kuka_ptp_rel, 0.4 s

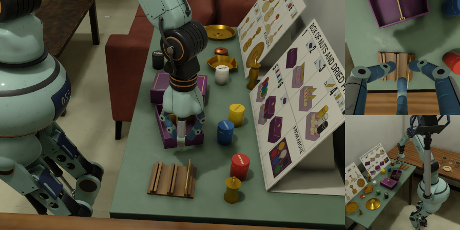R joints 27 35 102 6 36 -1, 435 -230 881, 0 1 -100, 86 -51 0, 27, tips 0 -21 146, 19 10 146, -19 10 146. Torso joints 288. Base. Camera 460 -941 1476, -6 80 -60, 100 7 0

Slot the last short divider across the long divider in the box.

PTP_REL {A1 4.68, A2 7.24, A3 -10.43, A4 0.54, A5 3.47, A6 -26.98}
GRIP(29.1)
SET_index({index_x -0.9, index_y 1.1, index_z -0.2})
SET_middle({middle_x 1.6, middle_y -0.5, middle_z -0.2})
